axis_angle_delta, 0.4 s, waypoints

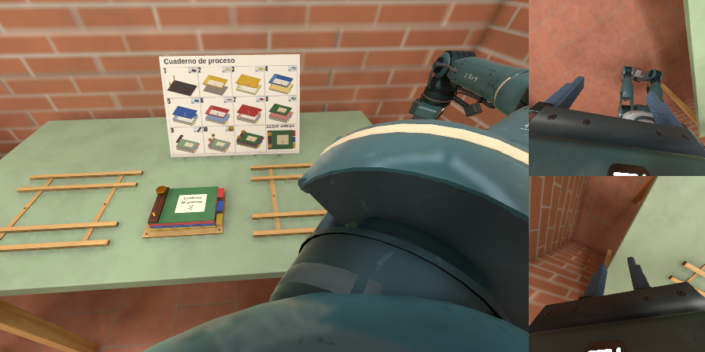R 55 -784 83, -1 0 -100, 17 99 0, 38. L 304 284 322, 0 0 -100, 0 -100 0, 110. Base. Head -54 43. Camera 78 -67 466, 43 -59 -68, -81 -59 0

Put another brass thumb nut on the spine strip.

right position: 0.0 0.0 0.0
left position: 0.0 0.0 0.0; rotation: 0.56 0.83 0.01 0.1
base: -4.1 -6.3 8.3
